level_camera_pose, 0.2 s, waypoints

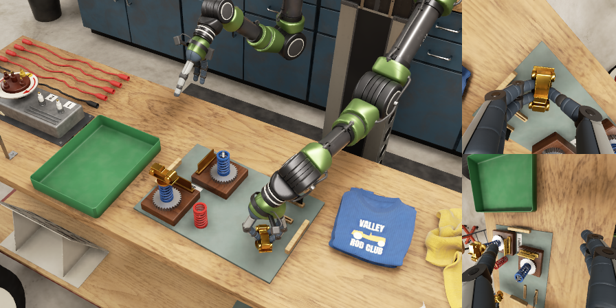R -133 1007 1298, -28 93 -23, 38 33 87, 126, tips 0 -75 145, 12 74 147, -12 74 146. L 80 1129 833, 0 100 0, -99 0 -12, 17, tips 0 20 145, 12 -13 147, -12 -14 147. Base. Camera 1232, 0 71 71, 100 1 0
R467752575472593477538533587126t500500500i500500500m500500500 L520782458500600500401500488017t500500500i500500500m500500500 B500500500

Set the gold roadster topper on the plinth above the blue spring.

R467745574472593477538533587126i500499500m500499500 L520774458500600500401500488002t500485495i500512495m500512495
